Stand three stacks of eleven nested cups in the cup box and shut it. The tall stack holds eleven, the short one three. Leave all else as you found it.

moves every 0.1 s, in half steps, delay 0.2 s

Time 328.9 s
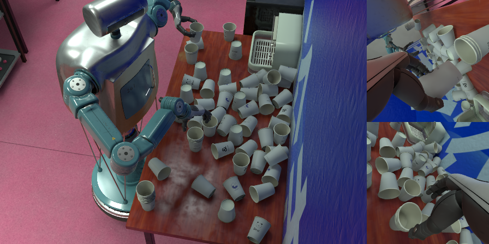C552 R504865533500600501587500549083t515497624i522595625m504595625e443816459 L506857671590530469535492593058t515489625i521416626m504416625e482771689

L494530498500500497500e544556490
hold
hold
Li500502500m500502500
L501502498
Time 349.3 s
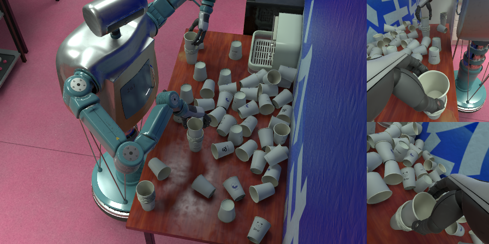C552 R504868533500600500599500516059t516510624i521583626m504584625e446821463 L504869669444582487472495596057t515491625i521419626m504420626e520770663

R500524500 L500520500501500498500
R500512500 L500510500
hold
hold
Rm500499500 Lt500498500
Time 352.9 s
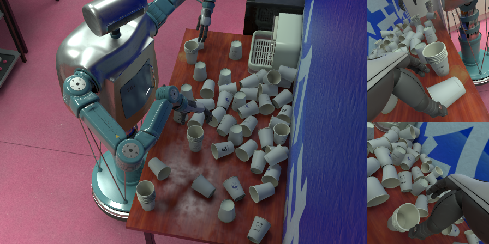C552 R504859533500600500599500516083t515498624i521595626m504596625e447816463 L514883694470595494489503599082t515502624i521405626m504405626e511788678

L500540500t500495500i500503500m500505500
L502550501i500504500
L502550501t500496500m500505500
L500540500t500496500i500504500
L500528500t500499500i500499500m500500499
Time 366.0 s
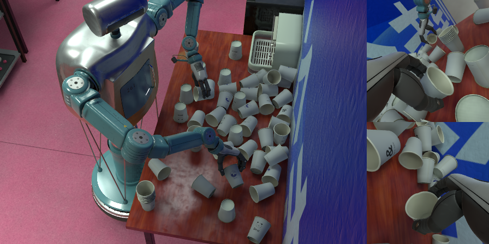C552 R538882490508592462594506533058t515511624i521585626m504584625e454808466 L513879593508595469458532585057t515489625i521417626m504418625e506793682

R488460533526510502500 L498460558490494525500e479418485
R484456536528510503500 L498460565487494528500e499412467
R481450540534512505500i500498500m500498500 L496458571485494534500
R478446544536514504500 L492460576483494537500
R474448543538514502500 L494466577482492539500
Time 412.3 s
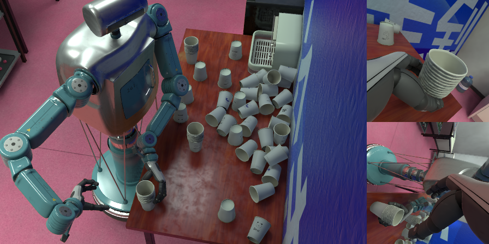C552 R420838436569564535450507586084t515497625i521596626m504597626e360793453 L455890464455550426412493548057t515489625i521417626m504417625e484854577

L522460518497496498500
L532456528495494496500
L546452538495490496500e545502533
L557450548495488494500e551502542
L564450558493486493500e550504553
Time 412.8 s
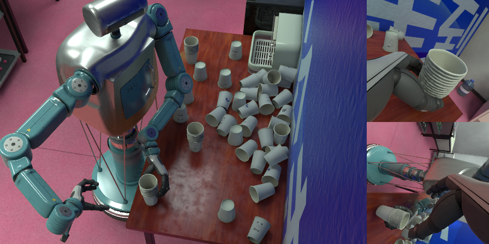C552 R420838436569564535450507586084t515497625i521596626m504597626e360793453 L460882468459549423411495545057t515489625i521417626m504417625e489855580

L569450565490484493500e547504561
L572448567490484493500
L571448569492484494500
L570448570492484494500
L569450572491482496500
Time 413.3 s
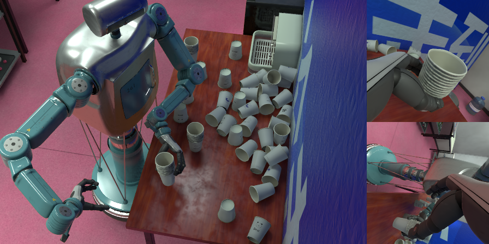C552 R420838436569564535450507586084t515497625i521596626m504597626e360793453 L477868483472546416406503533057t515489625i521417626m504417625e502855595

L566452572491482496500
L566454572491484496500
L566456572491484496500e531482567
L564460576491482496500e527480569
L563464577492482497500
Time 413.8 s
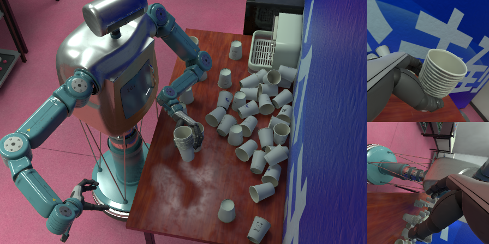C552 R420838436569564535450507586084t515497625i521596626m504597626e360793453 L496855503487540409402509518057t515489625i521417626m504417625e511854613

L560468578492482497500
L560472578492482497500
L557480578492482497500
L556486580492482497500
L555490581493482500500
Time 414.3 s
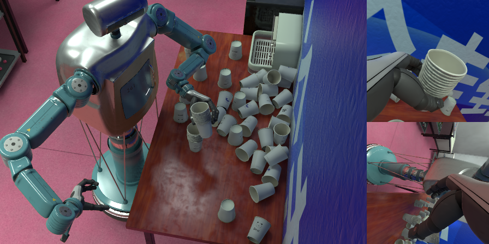C552 R420838436569564535450507586084t515497625i521596626m504597626e360793453 L513845524504533406401513501057t515489625i521417626m504417625e516848633

L555494581493482500500e499454580
L552498582493482500500
L550502585493482500500
L546504583494482501500
L532504555497488500500
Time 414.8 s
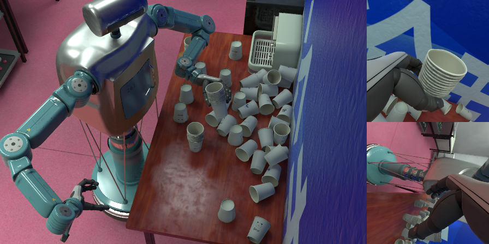C552 R420838436569564535450507586084t515497625i521596626m504597626e360793453 L529843546519527406402513484057t515489625i521417626m504417625e516837655

L515502521
R500500500 L503502502
hold
L500500503
L513502529498494499500
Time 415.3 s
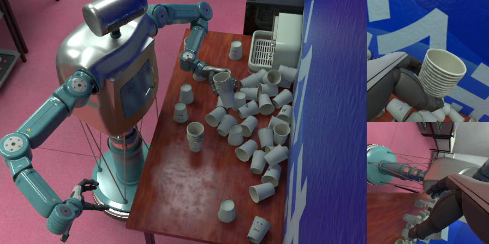C552 R420838436569564535450507586084t515497625i521596626m504597626e360793453 L536843558527525407404512475057t515489625i521417626m504417625e513829665

L532506565496486499500
L541508586494482501500
L542510589496482502500
L540512588496482502500
L539512590496482502500
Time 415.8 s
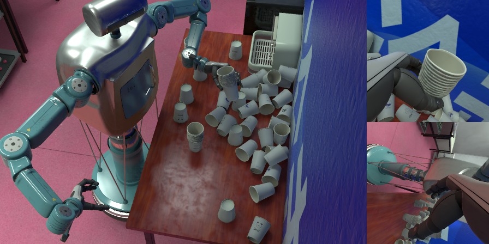C552 R420838436569564535450507586084t515497625i521596626m504597626e360793453 L541844570535522409406512467057t515489625i521417626m504417625e511821673

L538512591495480504500
L535514592495480504500
L532516592498482503500
L531516594498482503500
L528516594498480503500
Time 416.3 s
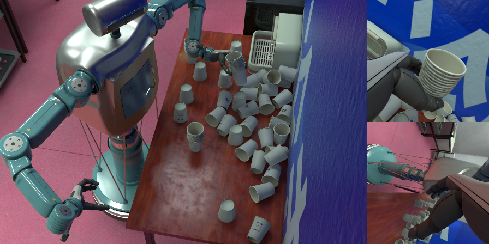C552 R420838436569564535450507586084t515497625i521596626m504597626e360793453 L552847594549520415413507451057t515489625i521417626m504417625e508803681

L527516593499480504500
L527516593499480504500
L523516595499480504500
L521516597501482506500
L520518596501482506500e490476503
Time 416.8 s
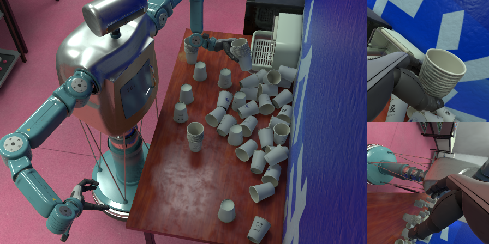C552 R420838436569564535450507586084t515497625i521596626m504597626e360793453 L560852620562520424422504437057t515489625i521417626m504417625e506790682

L518518594501480506500e490484503
L517516596501480506500
L514518597501480506500
L511518597502480504500
L511518591504482505500
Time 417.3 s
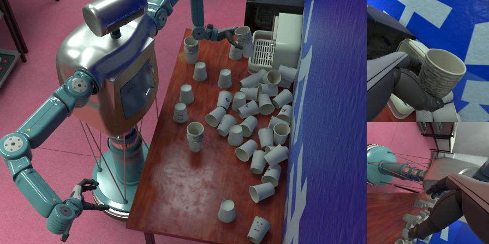C552 R420838436569564535450507586084t515497625i521596626m504597626e360793453 L566856646573524436434500425057t515489625i521417626m504417625e504783683

L509518583503484507500
L507518569502486504500
L503518557503488502500
L502520538502492504500
L501520523
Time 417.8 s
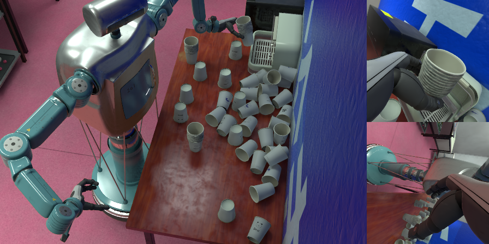C552 R420838436569564535450507586084t515497625i521596626m504597626e360793453 L568861670581528448446499416057t515489625i521417626m504417625e503783683

L502514511502498501500
hold
L500500500
hold
hold
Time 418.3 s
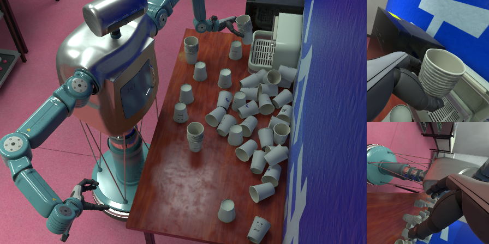C552 R420838436569564535450507586084t515497625i521596626m504597626e360793453 L569866676582530452449500414057t515489625i521417626m504417625e504785683

L512500497500498497500
L527502493497498493500
L541506490497500490500
L551506490497500490500
L553514489500500493500
L547524490501500496500
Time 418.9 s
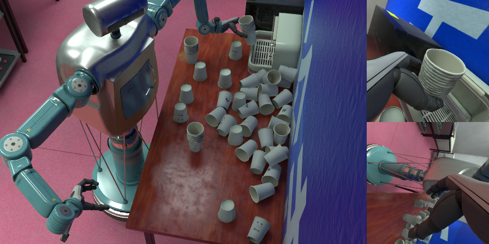C552 R420838436569564535450507586084t515497625i521596626m504597626e360793453 L574866675584526452450501413057t515489625i521417626m504417625e504789683

L537540492500500500500
L529554494501500506500
L524558495504500515500
L521552495504500522500
L522538496504498525500
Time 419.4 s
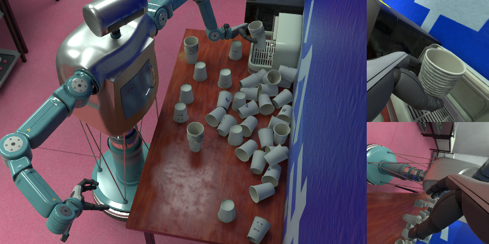C552 R420838436569564535450507586084t515497625i521596626m504597626e360793453 L586874673584524451450502414057t515489625i521417626m504417625e506801682

L527524493507498525500
L541512490505500521500
L558504488503500517500
L572500485503500512500
L580500481503500510500
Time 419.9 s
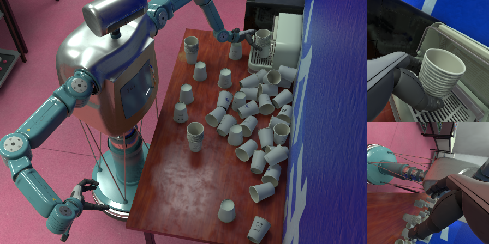C552 R420838436569564535450507586084t515497625i521596626m504597626e360793453 L593884671577543453450495413057t515489625i521417626m504417625e507805680

L571500484503500507500
L554500487
L536500491
L522504496
L510506500
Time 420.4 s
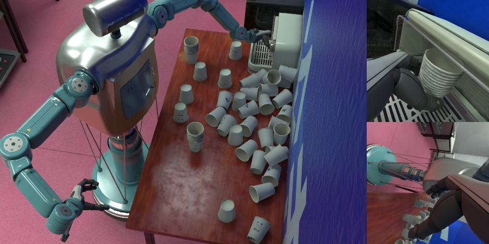C552 R420838436569564535450507586084t515497625i521596626m504597626e360793453 L611885667573550454450492413057t515489625i521417626m504417625e512813675

L503506500
hold
L500502500
hold
hold
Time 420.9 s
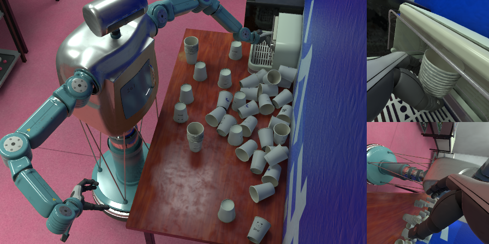C552 R420838436569564535450507586084t515497625i521596626m504597626e360793453 L614886666573550454451493413057t515489625i521417626m504417625e513816673

Li499504499
Lt500498500i500502500m500501500
Lt500501500i500499500m500499500
hold
Lt500502500i500498500m500498500
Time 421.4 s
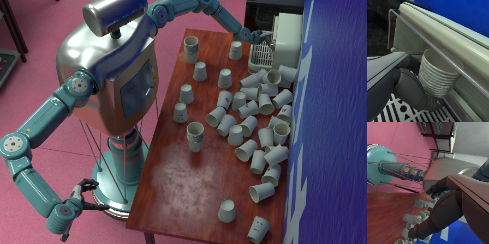C552 R420838436569564535450507586084t515497625i521596626m504597626e360793453 L615886666574550454451493413057t515489625i521417625m504417625e513816673

Lt500502500i500497500m500497500
Lt500505500i500495500m500495500
Lt500510500i500491500m500490500
Lt500511500i500491500m500490500
hold
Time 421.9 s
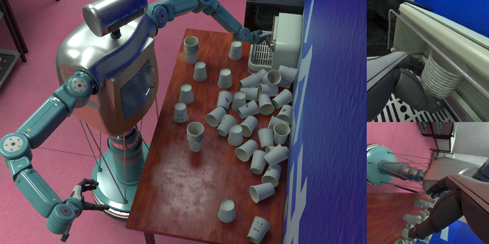C552 R420838436569564535450507586084t515497625i521596626m504597626e360793453 L614886666574550454451493413063t515492625i521413625m504414625e513816673

hold
hold
hold
L492496504
L484492508
L464484519
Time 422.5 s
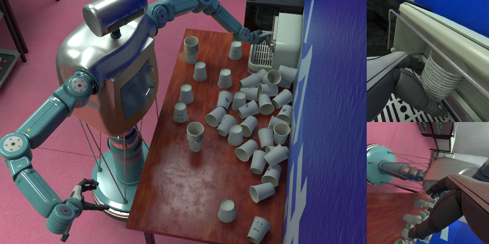C552 R420838436569564535450507586084t515497625i521596626m504597626e360793453 L614886666574550454451493413084t515503625i521404625m504404625e513816673

L444476526
L425468535
L416464538
L413466531500504500500
L418468522500506500500
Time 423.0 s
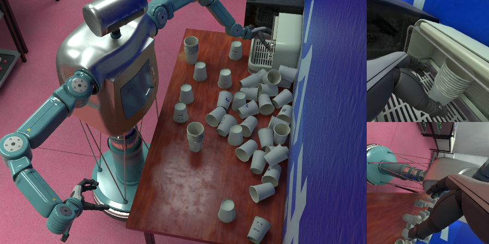C552 R420838436569564535450507586084t515497625i521596626m504597626e360793453 L603881672574550454451493413084t515503625i521404625m504404625e508804680

L424476499497512500500
L432484478497518500500e483458507
L436492452497526500500
L439496431497532500500
L437500420497534500500
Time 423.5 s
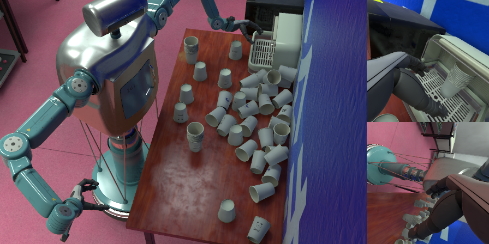C552 R420838436569564535450507586084t515497625i521596626m504597626e360793453 L581874674570550448444492417084t515503625i521404625m504404625e504786683

L438500416496536499500
L438498411496538499500
L439500410497538500500
L442502409497538500500
L443502407496540499500
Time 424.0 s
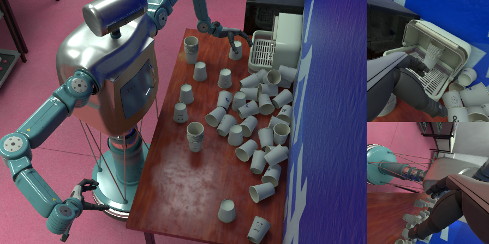C552 R420838436569564535450507586084t515497625i521596626m504597626e360793453 L564873652550548428421490439084t515503625i521404625m504404625e502783683

L446504404496540499500
L447506403497538500500
L449508404497538500500
L451508403496538499500
L454510400496538499500
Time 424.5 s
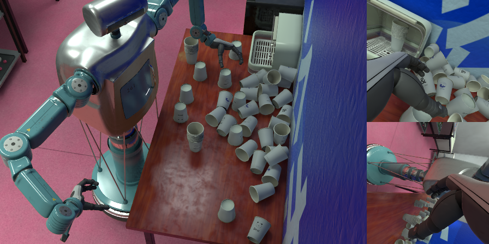C552 R420838436569564535450507586084t515497625i521596626m504597626e360793453 L548873626522545414405489470084t515503625i521404625m504404625e503786683

L455512398497538500500
L458514398498538499500
L460514398498538499500
L462514396497538500500
L463514394497536500500
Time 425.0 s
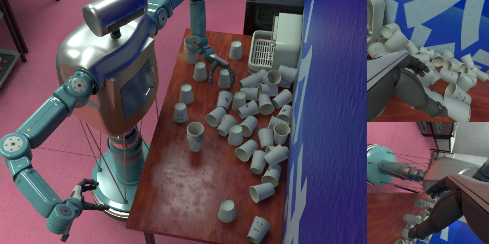C552 R420838436569564535450507586084t515497625i521596626m504597626e360793453 L534876599491543410401490505084t515503625i521404625m504404625e506797682

L466514394497536500500
L468516393497536500500
L470516395497536500500
L473514397498534499500
L478512410498530499500
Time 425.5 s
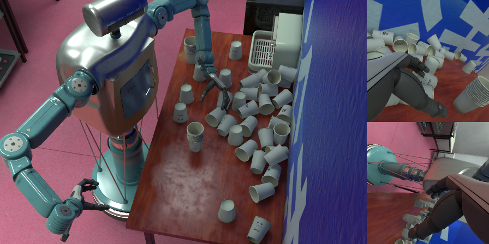C552 R420838436569564535450507586084t515497625i521596626m504597626e360793453 L523880570461540417408490539084t515503625i521404625m504404625e510817675

L483512428498524499500
L488510452498516499500
L494506471500510500500
L498504486
hold
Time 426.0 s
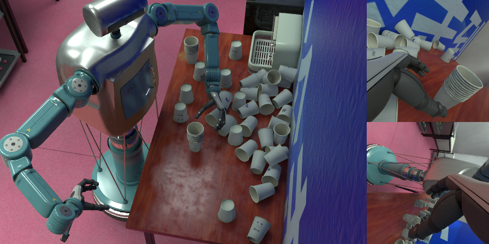C552 R420838436569564535450507586084t515497625i521596626m504597626e360793453 L517884549442539429421492561084t515503625i521404625m504404625e520826659

L500500500500500500500
hold
hold
L486508482i500501500m500502500
L468518462t500497500i500505500m500505500
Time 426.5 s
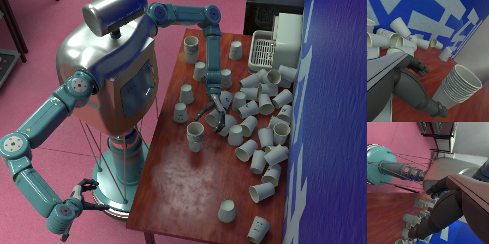C552 R420838436569564535450507586084t515497625i521596626m504597626e360793453 L516884547440539430422492562084t515503625i521404625m504404625e522826656

L456524448
L454524447t500497500
L465520460t500497500
L478514472t500497500m500501500
L489506485t500498500i500502500m500502500
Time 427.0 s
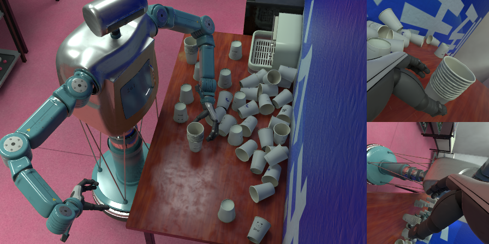C552 R420838436569564535450507586084t515497625i521596626m504597626e360793453 L508888537440539430422492562076t515500625i521409625m504409625e514841652

Lt500500499i500501500m500501500
Lt500499500i500501500m500501500
Lt500495500i500504500m500502500
Lt500497500i500503500m500503500
Lt500493500i500508500m500508500
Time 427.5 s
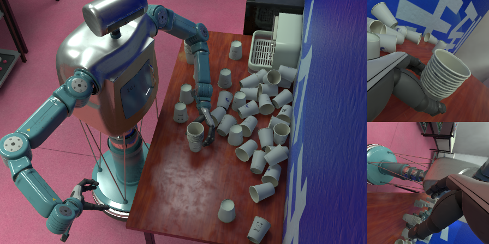C552 R420838436569564535450507586084t515497625i521596626m504597626e360793453 L505890534440539430422492562072t515498624i521410625m504410625e509847650

Lt500490500i500505500m500510500
Li500505500m500505500
Lt500501500i500501500m501500500
Lt500498500i500503500m500501500
Lt500495500i500505500m500503500
